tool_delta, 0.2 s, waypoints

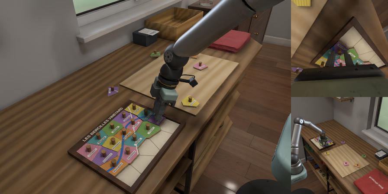R 19 509 586, -28 96 -7, 23 0 -97, 29. Camera 555, -3 60 80, 100 4 0

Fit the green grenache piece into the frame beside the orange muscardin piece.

R497491481502499504500
